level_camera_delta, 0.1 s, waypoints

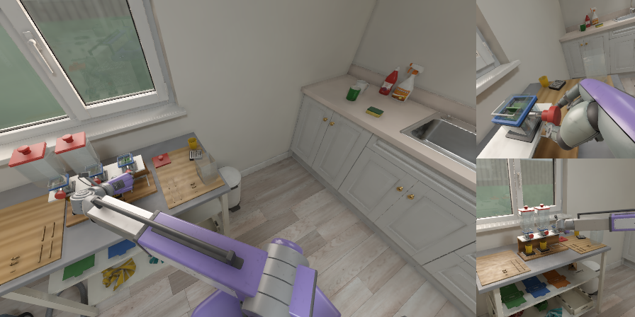R -515 676 566, -39 56 73, 88 0 47, 4, tips 15 38 121, 15 82 123, 7 32 69, -8 28 64, -17 31 56. Base. Camera 874, 0 71 71, 100 0 0

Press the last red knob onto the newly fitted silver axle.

R497500505500500500496t503515494i502481499m500500501r500500499l501500501 B499499500
